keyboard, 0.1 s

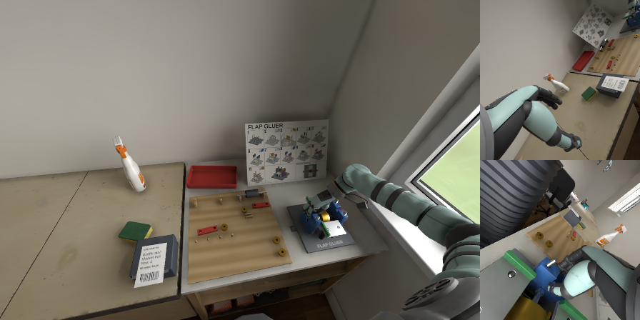R 297 594 374, -2 100 -3, -99 -3 -15, 15, tips 12 25 104, 17 51 106, 3 53 105. L -468 278 60, 0 100 0, -14 0 -99, 64, tips 13 -1 104, 17 -78 106, 3 -77 105. Base. Head -22 36. Camera 1397, 3 66 75, 100 -4 0

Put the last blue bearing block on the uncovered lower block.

R> x15 thumb 1 0 1
